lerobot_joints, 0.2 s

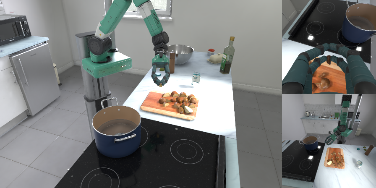R joints -29 30 121 98 -43 49, 558 78 204, 56 -47 -68, -64 -77 0, 0, tips 18 -6 146, 18 7 146, -18 11 147, -18 -13 147. Torso joints 924. Camera 1218 -558 678, -68 52 -51, 61 79 -1
{"j1.pos": -28.7, "j2.pos": 30.0, "j3.pos": 120.7, "j4.pos": 98.2, "j5.pos": -43.5, "j6.pos": 49.0, "grip.pos": 0, "thumb_x.pos": 18.4, "thumb_y.pos": -6.3, "thumb_z.pos": 145.7, "index_x.pos": 18.4, "index_y.pos": 7.0, "index_z.pos": 145.9, "middle_x.pos": -18.4, "middle_y.pos": 10.5, "middle_z.pos": 147.0, "ring_x.pos": -18.4, "ring_y.pos": -13.2, "ring_z.pos": 146.9, "t1.pos": 923.8}

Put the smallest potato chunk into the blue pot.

{"j1.pos": -20.6, "j2.pos": 27.0, "j3.pos": 124.6, "j4.pos": 87.7, "j5.pos": -39.3, "j6.pos": 50.6, "grip.pos": 0, "thumb_x.pos": 18.4, "thumb_y.pos": -3.7, "thumb_z.pos": 145.1, "index_x.pos": 18.4, "index_y.pos": 3.7, "index_z.pos": 144.3, "middle_x.pos": -18.4, "middle_y.pos": 4.3, "middle_z.pos": 144.8, "ring_x.pos": -18.4, "ring_y.pos": -7.2, "ring_z.pos": 144.8, "t1.pos": 923.8}
